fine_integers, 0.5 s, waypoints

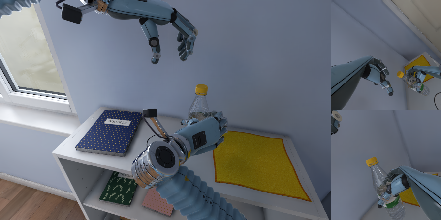R 533 40 129, 79 42 -45, 50 -86 8, 58, tips 16 51 129, 25 124 127, 6 126 127, -11 125 122, -27 121 106. L 511 125 322, 26 -4 -97, -37 92 -14, 50, tips 16 -56 128, 25 -122 128, 6 -123 128, -11 -123 123, -28 -126 106. Camera 106 24 445, 80 21 -56, 26 -97 0
53339,3967,12869,-24078,-7144,-15174,5786,1621,5069,12943,2454,12433,12740,614,12576,12750,-1133,12456,12210,-2740,12112,10587,51138,12517,32237,-5694,28342,-1387,5018,1624,-5585,12798,2495,-12244,12755,649,-12262,12758,-1115,-12309,12275,-2778,-12552,10594

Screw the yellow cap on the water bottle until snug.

53419,3729,10423,-24503,-6461,-15464,4315,1622,6531,12869,2374,11027,12622,625,11701,12607,-1116,12111,12216,-2735,12183,10589,50918,13628,32828,-6970,27577,-1615,4963,1614,-5588,12794,2495,-12225,12754,692,-12277,12763,-1110,-12356,12274,-2781,-12569,10591
